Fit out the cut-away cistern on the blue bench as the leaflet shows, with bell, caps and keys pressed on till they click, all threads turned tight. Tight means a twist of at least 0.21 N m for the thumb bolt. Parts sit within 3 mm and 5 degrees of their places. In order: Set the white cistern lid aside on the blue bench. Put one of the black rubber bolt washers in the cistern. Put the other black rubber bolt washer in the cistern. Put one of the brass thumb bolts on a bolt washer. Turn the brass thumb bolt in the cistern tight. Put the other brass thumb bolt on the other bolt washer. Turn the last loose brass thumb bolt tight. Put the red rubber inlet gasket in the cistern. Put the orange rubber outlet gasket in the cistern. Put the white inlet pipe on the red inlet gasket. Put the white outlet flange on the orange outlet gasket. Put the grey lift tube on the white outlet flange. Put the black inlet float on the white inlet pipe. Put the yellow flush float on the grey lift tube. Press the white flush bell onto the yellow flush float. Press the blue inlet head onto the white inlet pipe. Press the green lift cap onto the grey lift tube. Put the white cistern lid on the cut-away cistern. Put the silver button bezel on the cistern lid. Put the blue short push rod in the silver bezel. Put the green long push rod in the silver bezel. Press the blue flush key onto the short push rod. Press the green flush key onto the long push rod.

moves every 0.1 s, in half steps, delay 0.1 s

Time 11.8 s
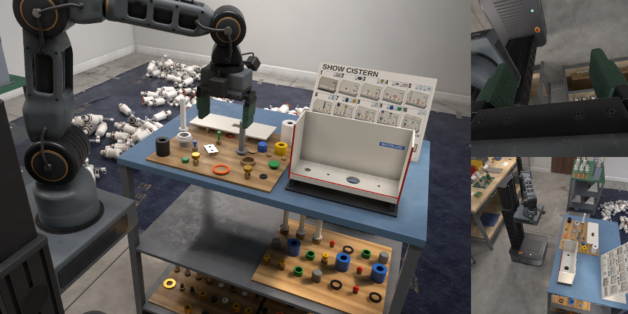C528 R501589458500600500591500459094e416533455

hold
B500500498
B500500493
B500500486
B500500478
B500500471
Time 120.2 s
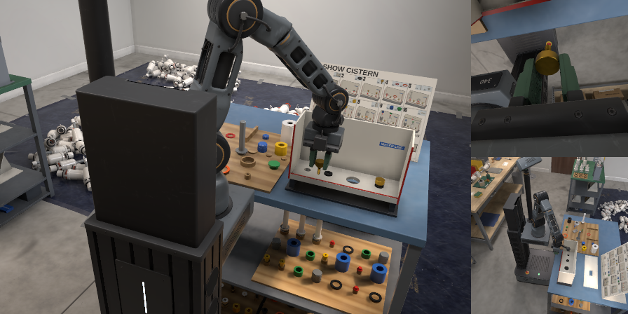C528 R566639500500600500594500465026e505535477

R545522567502464501500
R541522564502464501500
R538522561501466498500
R527526543501478498500
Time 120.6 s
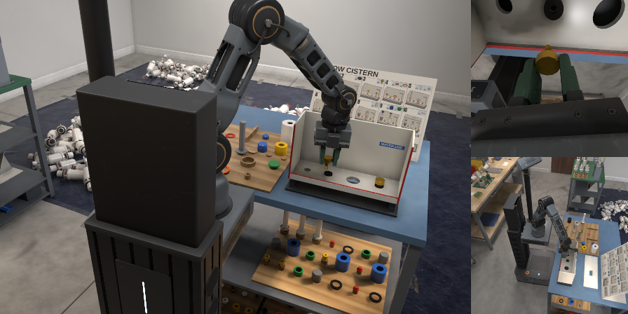C528 R575644514500600500600500490026e516540485

R516530523500490500500
R506520508502496501500
hold
hold
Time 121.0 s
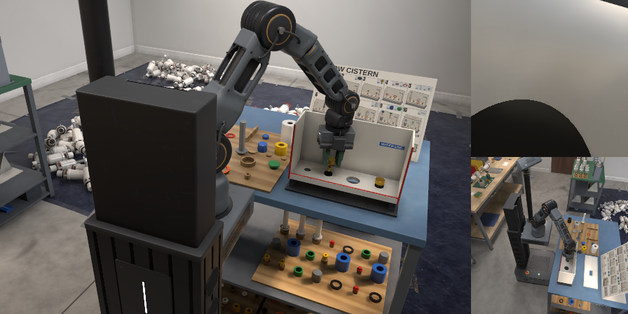C528 R579649521500600500600500502026e522544489

hold
R500502500
R500504500
R498508501
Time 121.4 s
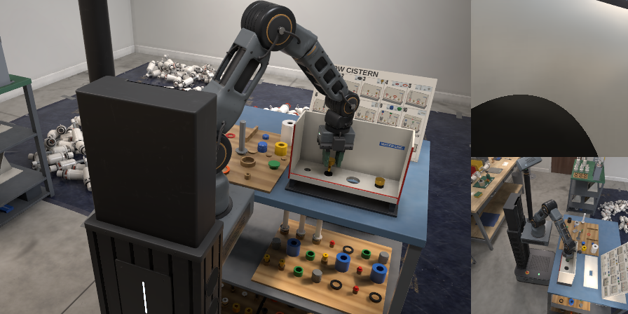C528 R579649521500600501600500502026e522544489

R498510501
R500510500
R501506498
R500506500
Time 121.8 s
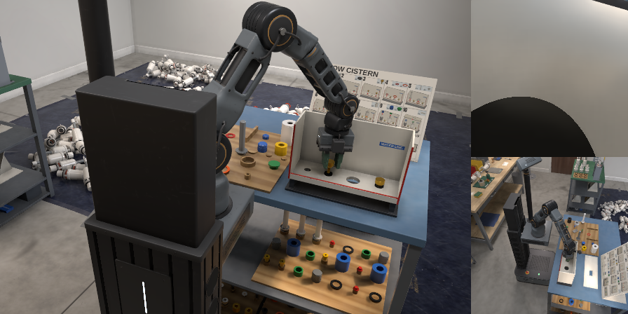C528 R579651521500600501600500502026e523545490

R500506500
R500506500
R500506500
R500508500
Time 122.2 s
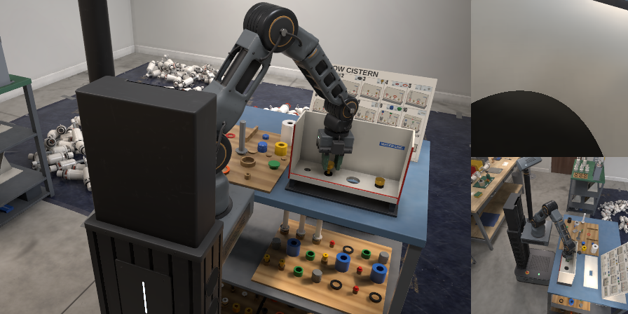C528 R579652521500600501600500501026e524545490

R500508500
R500510500
R500510500
R500510500
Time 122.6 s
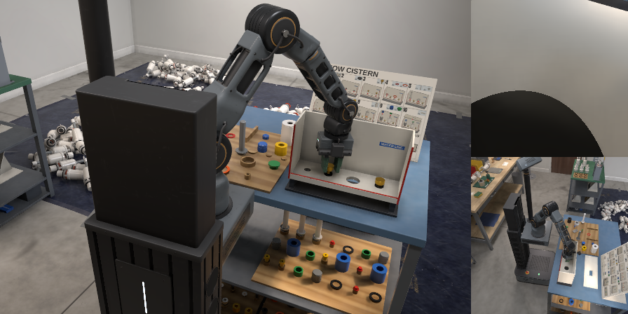C528 R579654521500600501600500501026e525546490

R500510500
R499510502
R499514502
R500500500
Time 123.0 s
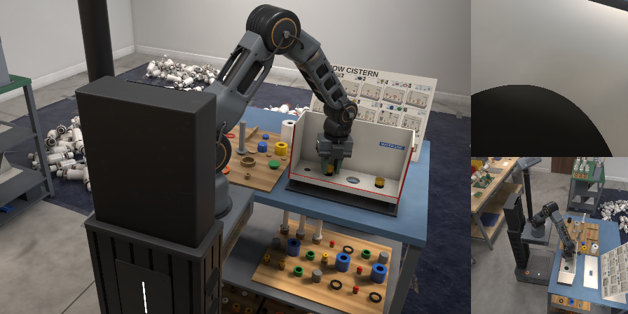C528 R579655520500600501600500501026e525547491

hold
hold
hold
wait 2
R498500501500534500506
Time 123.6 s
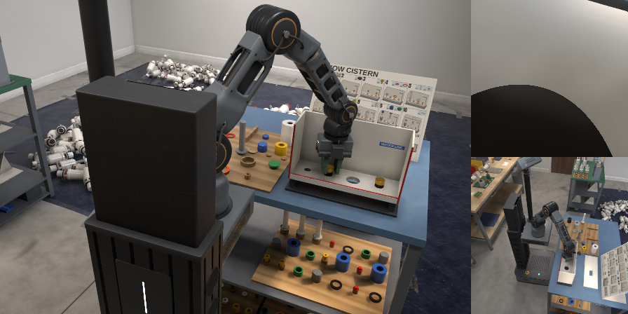C528 R579655520500600501600500501026e525546491

R495500503500568500500
R493500502498582499500
R494500505498584499500
R494500505501584498500
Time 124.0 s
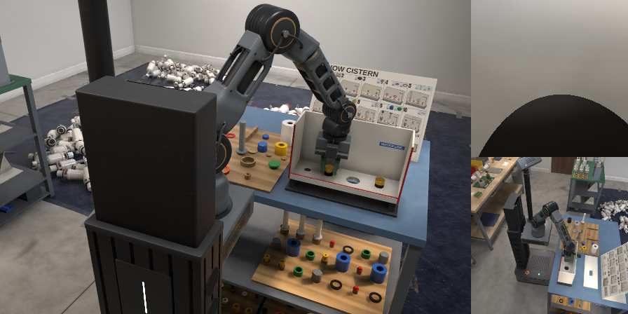C528 R578655521500600500593500464026e525546491

R496500505501580498510
R499500504500552500507
hold
R500500500500496500500
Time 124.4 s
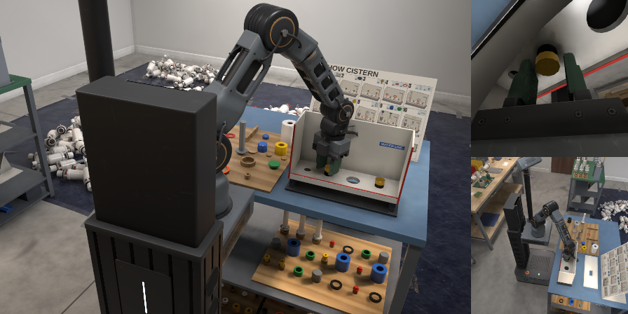C528 R577655522501600500563500422037e524546491

R501500498500478500500
R503500497500440500500
R507500496500402500500
R509500497500382500500
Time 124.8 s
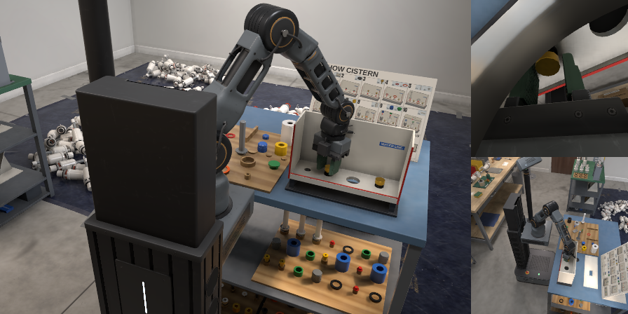C528 R578655521500600500576500435034e524546491

R509500497500378500500
R509500498500378500500
R510500501499376502500
R509500505499378502500
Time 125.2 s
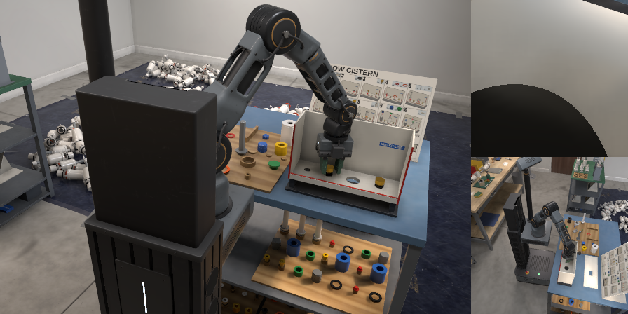C528 R580655521500600501599499516034e525547491

R508500507500382500490
R507500506500396500500
R503500505500418500500
R501500502500458500500
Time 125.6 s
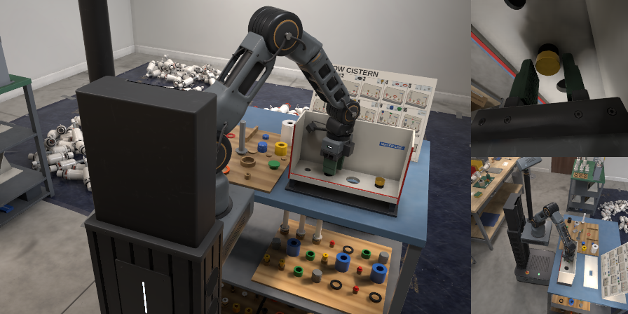C528 R581655522500600500555500583034e527548492

R500500500500496500500
R497500497500536500500
R495500494500566500500
R493500494500594500495
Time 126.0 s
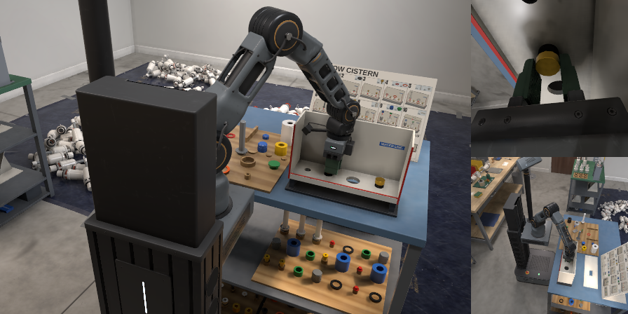C528 R581655522500600500548500588028e527548492

R492500493500612500500
R491500495500620500500
R490500497500620500500
R490500499501624498500
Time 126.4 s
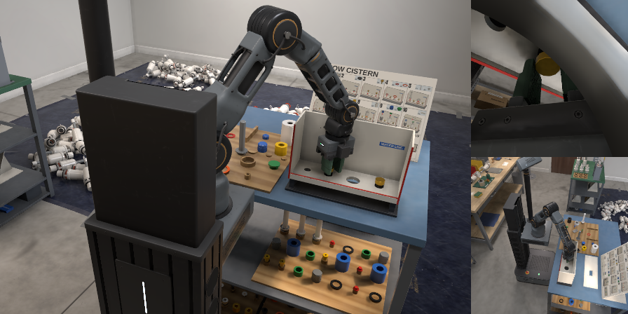C528 R580655521500600500595500531027e526547491

R491500502501622498500
R491500503500622500500
R492500506500616500510
R497500503500574500506
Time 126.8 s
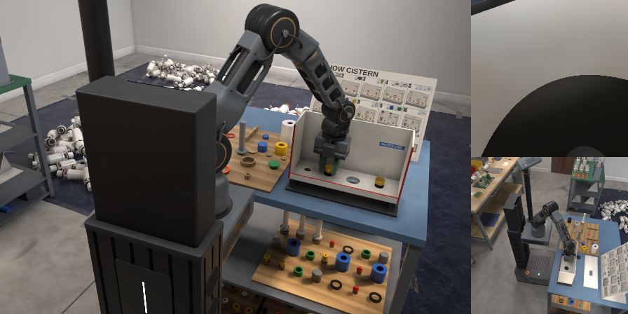C528 R578655521500600500584500445027e524546491

R499500502500530500500
R500500500500498500500
R502500499500478500500
R503500497500440500500
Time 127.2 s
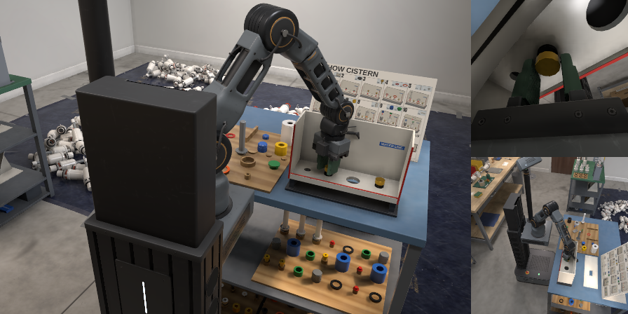C528 R577655522501600500563500422033e524546491

R507500496500402500500
R510500495500380500500
R509500497500378500500
R508500500500378500500
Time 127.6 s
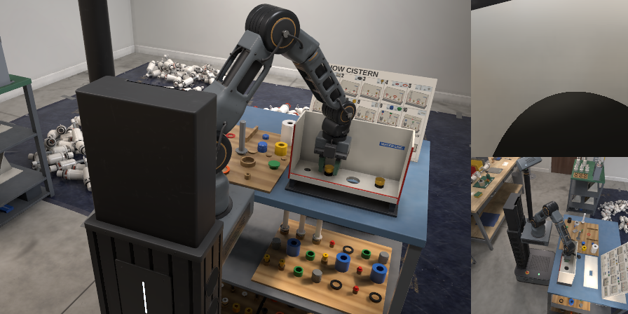C528 R579655521500600501596500472033e525546491

R510500503500376500500
R509500505498378499500
R509500505498380499490
R507500506500396500500
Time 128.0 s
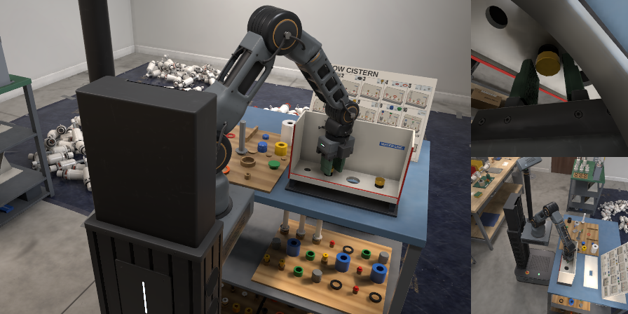C528 R581656521500600500583500556033e526547491

R503500505499420502500
R501500502499458502500
R500500500500496500500
R497500497500536500500
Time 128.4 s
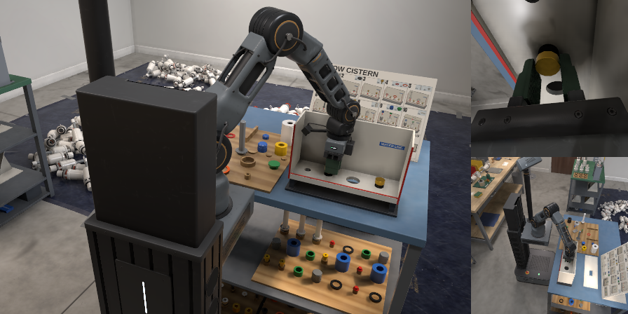C528 R582655522499600500539501592028e527548492

R495500494500566500500
R493500494500594500495
R492500493500612500500
R491500495501620498500
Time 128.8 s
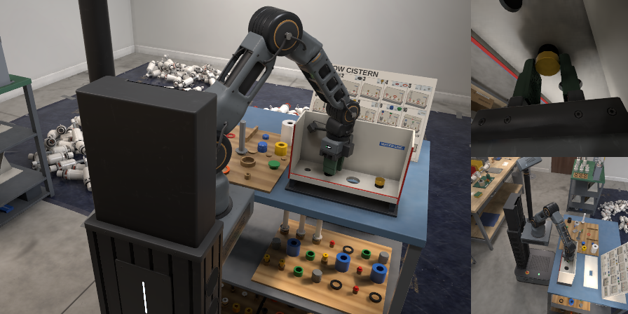C528 R581656521500600500574500568027e526547491

R490500497501622498500
R489500501501622498500
R491500503500622500500
R491500503500622500500
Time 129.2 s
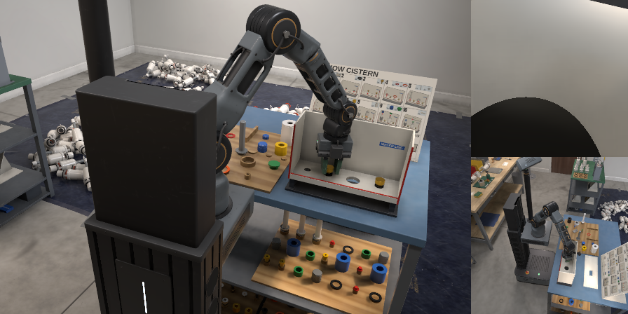C528 R579656521500600500599500487027e525546491

R492500506501614498500
R497500503501572498500
R499500502500528500500
hold
